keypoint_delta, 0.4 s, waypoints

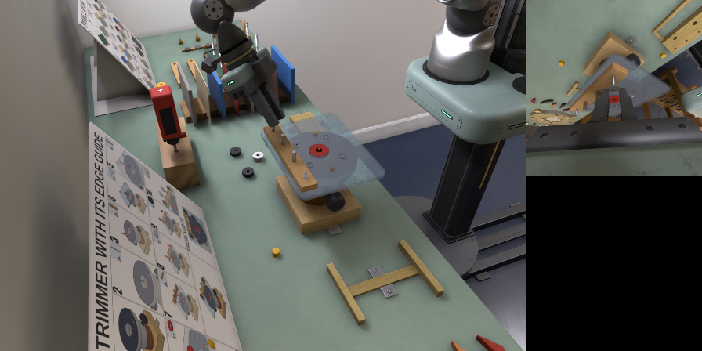R 2 452 690, 46 85 -25, 48 0 88, 15. Base. Camera 641, -3 66 75, 100 5 0

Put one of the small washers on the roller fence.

R500509500507500514492500486 B500500500
